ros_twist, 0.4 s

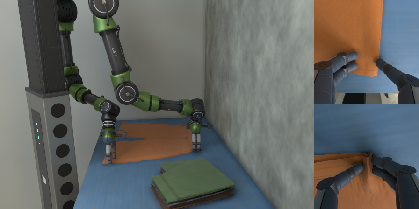R 484 -344 816, 0 0 -100, -63 -77 0, 16, tips 0 -16 143, 12 17 145, -12 17 145. L 89 -171 818, 0 0 -100, -64 -77 0, 33, tips 0 26 145, 12 -24 146, -12 -24 146. Base. Camera -546 -1357 1408, 60 76 -24, 78 -62 -3

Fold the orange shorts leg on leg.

right_twist: {linear: {x: 0.000, y: -0.001, z: 0.001}, angular: {x: 0.00, y: 0.00, z: 0.00}}
right_gripper: {position: 0.028}
right_thumb: {thumb_x: 0.000, thumb_y: -0.012, thumb_z: 0.002}
right_index: {index_x: 0.000, index_y: 0.013, index_z: 0.003}
right_middle: {middle_x: 0.000, middle_y: 0.013, middle_z: 0.003}
left_twist: {linear: {x: 0.000, y: 0.000, z: 0.000}, angular: {x: 0.00, y: 0.00, z: 0.00}}
left_gripper: {position: 0.006}
left_thumb: {thumb_x: 0.000, thumb_y: -0.043, thumb_z: -0.015}
left_index: {index_x: 0.000, index_y: 0.033, index_z: -0.009}
left_middle: {middle_x: 0.000, middle_y: 0.032, middle_z: -0.009}
cmd_vel: {linear: {x: 0.000, y: 0.000}, angular: {z: 0.000}}
